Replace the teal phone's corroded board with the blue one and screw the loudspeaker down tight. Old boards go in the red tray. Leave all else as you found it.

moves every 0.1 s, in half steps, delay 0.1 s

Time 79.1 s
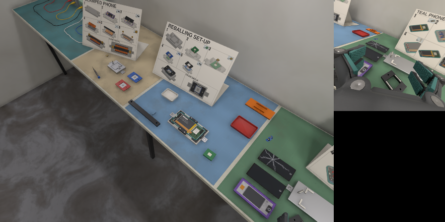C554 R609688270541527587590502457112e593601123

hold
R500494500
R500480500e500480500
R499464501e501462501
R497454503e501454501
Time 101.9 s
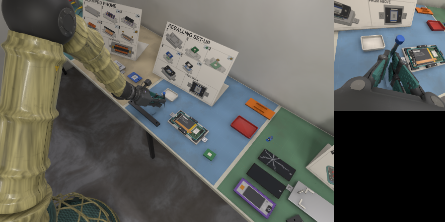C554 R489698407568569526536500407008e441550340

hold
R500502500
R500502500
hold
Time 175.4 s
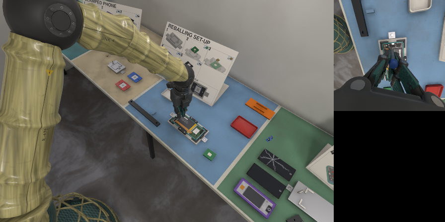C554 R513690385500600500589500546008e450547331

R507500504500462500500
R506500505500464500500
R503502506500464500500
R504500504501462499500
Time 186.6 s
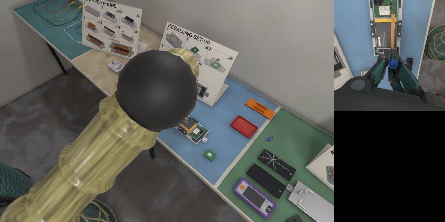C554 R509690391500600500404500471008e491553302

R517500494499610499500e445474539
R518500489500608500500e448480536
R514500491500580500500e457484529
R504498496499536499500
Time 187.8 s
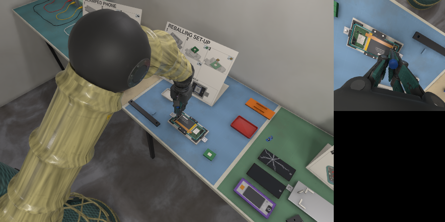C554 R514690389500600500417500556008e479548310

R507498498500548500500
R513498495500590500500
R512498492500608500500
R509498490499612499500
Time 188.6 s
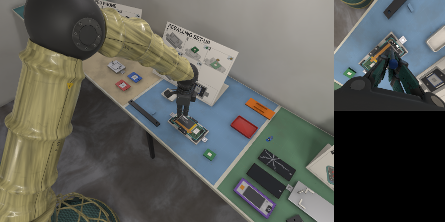C554 R517690386500600500542500591008e455546328

R488498492499612499500
R486500495499610499500
R483500501499612499500
R483500504499612499500
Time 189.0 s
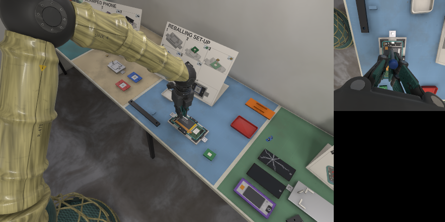C554 R514689385500600500596500528008e438550340

R482500508500612500500e426532551
R479500511500608500500e431536548
R485498513499600499500e445530536
R488500516499590499500e472516518
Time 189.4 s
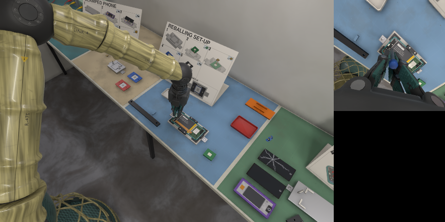C554 R510689387500600500587500450008e423557350

R491500513500570500500e499498499
R495500506500536500500e505494494
R499498501500510500500e503496497
hold
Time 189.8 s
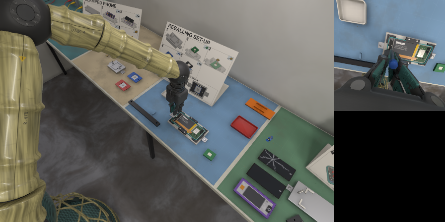C554 R509689389500600500566500425008e423557350

hold
hold
R504502501
R504502504
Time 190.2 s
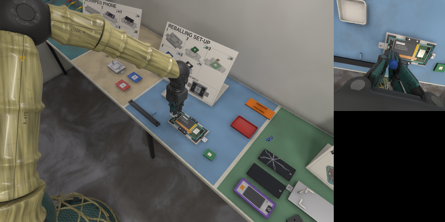C554 R509690389500600500566500425008e424557350

R503502503
R501500501501502499500
hold
R499498499500500500500
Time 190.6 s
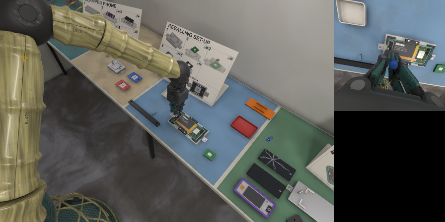C554 R510690389500600500565500424008e424557351

hold
R500500500
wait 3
R499500499
R499502499
hold
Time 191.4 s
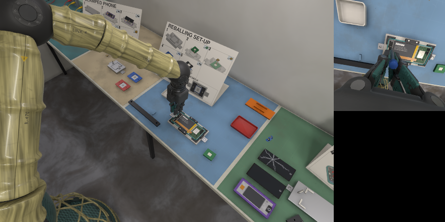C554 R509690389500600500566500425008e424558351

hold
R500498500
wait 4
R499498501
hold
R499500501
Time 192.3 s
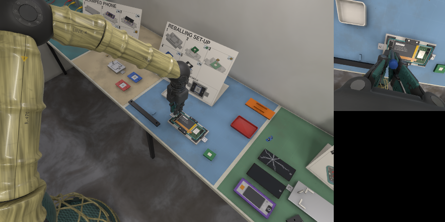C554 R509690390500600500566500425008e424558351

hold
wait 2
R500500497500492500500
R501500496500476500500
R504500496500464500500
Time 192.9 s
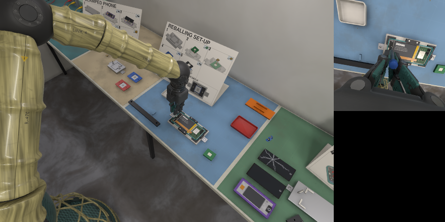C554 R510690389500600500569500428008e425557350

R507500495500460500500
R507500495500462500500
R506500497500462500500
R506500497500460500500
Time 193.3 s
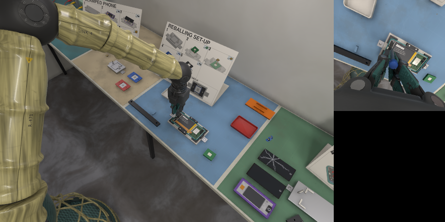C554 R511690388500600500587500451008e431554346

R506500497501460501500
R506500497501462501500
R507500495500462500500
R507500498500462500500
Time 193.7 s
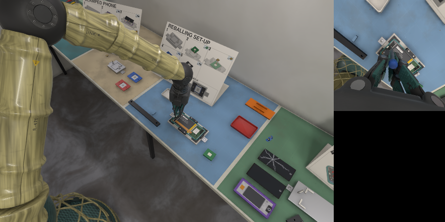C554 R512691388500600500598500478008e437551342

R508500500500462500500
R510500501500460500500
R509502502500460500500
R506502503500462500500
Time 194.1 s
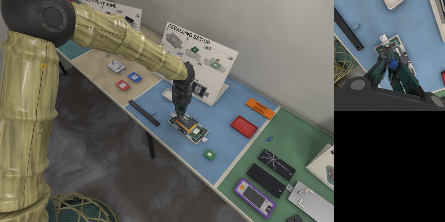C554 R514691388500600500600500508008e444550338

R506502503500462500500
R506500503500462500500
R507500501500462500500
R507502501500462500500
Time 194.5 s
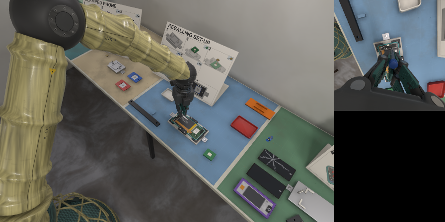C554 R516691388500600500593500536008e449549334

R506502503500460500500
R506500505500460500500
R506500505500462500500
R504502504500462500500
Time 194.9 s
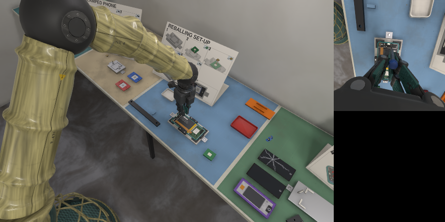C554 R517691389500600500578500562008e455549331

R504502504500462500500
R505500507501462501500
R505500507501462501500
R503502506500462500500
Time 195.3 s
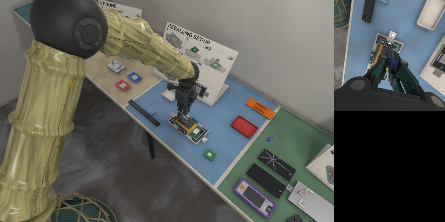C554 R518691390500600500557500582008e461549327

R503502506500460500500
R502502507500460500500
R502502507501462499500
R500502508501462499500
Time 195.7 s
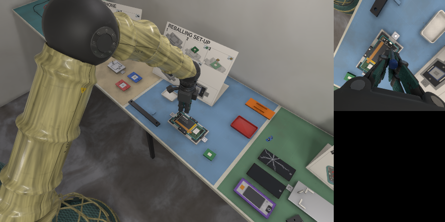C554 R519691392500600500530500595008e466549324

R500502508500462500500
R500502508500462500500
R499502507500462500500
R499502507500462500500
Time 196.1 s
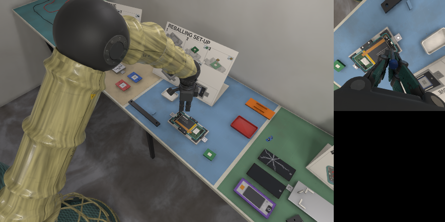C554 R519691393500600500501500600008e471550321

R499502507500462500500
R499502507501462501500
R496502507501462501500
R496502507501460499500
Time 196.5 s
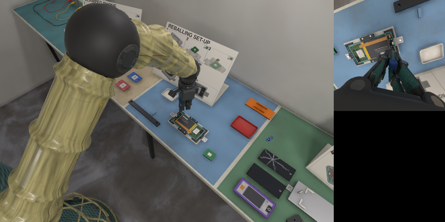C554 R519691395500600500472500596008e476551318

R496500507501460499500
R495502506500462500500
R495502506500462500500
R495502506501462501500
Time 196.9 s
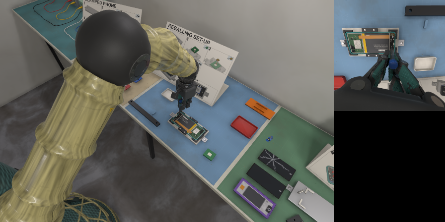C554 R518691396500600500445500584008e480553316

R495502506501462501500
R495500506500462500500
R493500505500462500500
R493500505500470500500
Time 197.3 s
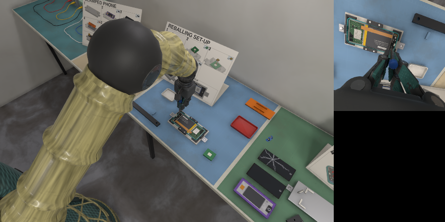C554 R518691397500600500426500567008e483554314

hold
hold
hold
R499502501501490501500
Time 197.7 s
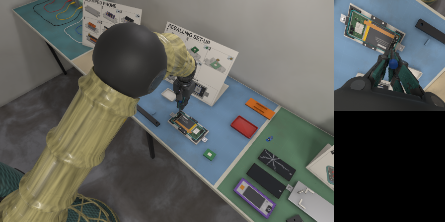C554 R517691398500600499418500557008e485555313

R496502502501474501500
R494500503500466500500
R492502503500462500500
R492502503500462500500
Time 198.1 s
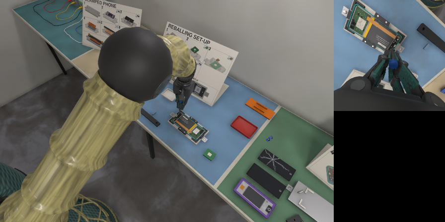C554 R516691398500600500408500540008e488556311

R492502500500462500500
R492502500501460501500
R492502500501460501500
R492502500500462500500
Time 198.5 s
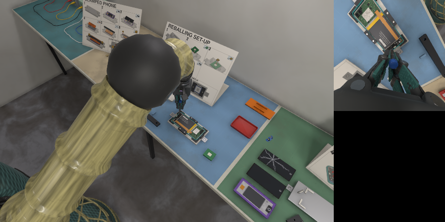C554 R514691399500600500401500515008e491557308

R492502500500462500500
R492502500500460500500
R491502498501460501500
R491502498501462501500
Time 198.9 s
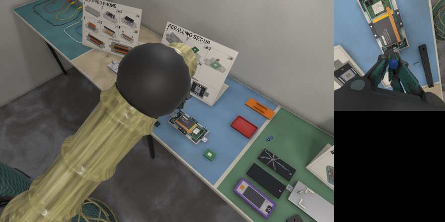C554 R513691399500600500402500481008e496560305

R491502498500462500500
R491502498500462500500
R493502496501462501500
R494502495500462503500
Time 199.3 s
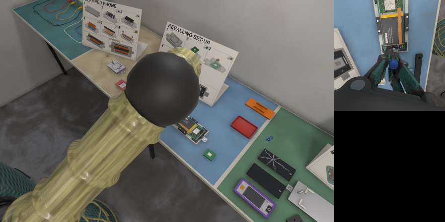C554 R511691398501600500410501457008e498561303

R494502495499460501500
R493502496500460500500
R491500495500462500500
R493500493501462501500
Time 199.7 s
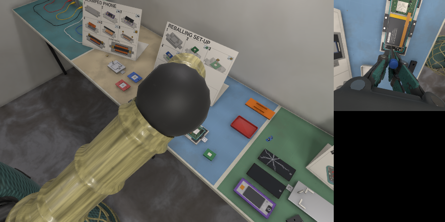C554 R510691397500600500429500430008e503564299

R495502493501462501500
R495502493500462500500
R495500493499462501500
R497500494499462501500
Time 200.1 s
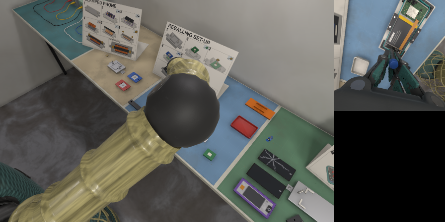C554 R509691396501600500452500412008e506566295

R497500494500460500500
R495502493500460500500
R497500492500462500500
R498500493500462503500
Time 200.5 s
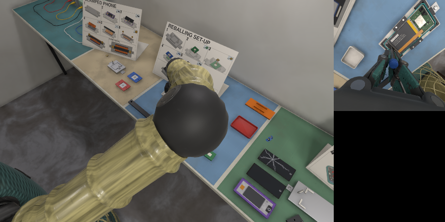C554 R508691394501600500480500402008e509569292

R500500492500462503500
R500502492500462500500
R498502493500462500500
R498500493500462500500
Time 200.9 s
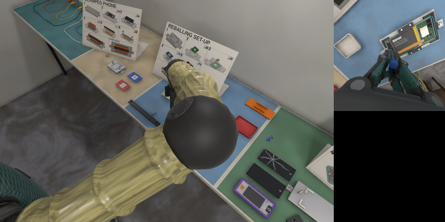C554 R508691392500600500509500400008e513572289

R501500493500462500500
R502502491499462501500
R501502493499462501500
R503500494500460500500
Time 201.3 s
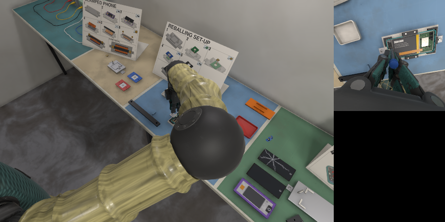C554 R509691391500600500537500407008e516575286

R503500494500460500500
R504500493500462500500
R503500494500462500500
R504500496500462500500
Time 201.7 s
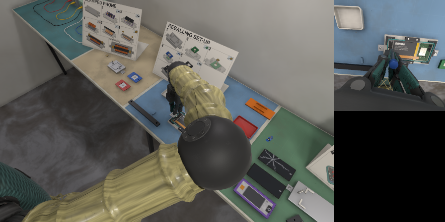C554 R509691389500600501563500422008e518577283

R504500496499462499500
R505500494499462499500
R507500495499462501500
R507500495499462501500
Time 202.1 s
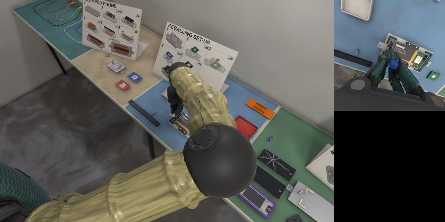C554 R511691388500600500583500444008e521580280

R506502497500462500500
R504502498500470500500
R501502499500486500500
hold
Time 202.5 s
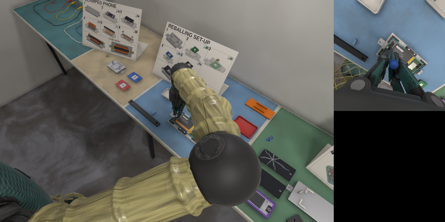C554 R512691388499600500594501465008e522582279

hold
R499496501
R499492501499508499500
R490494505499546499500
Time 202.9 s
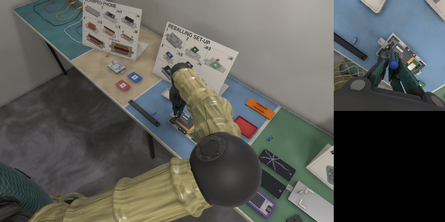C554 R512690388500600500593500464008e522582279

R483496509500586500500
R482498513500602500500e469460531
R486498515499606499500e466462534
R491498516499610499500
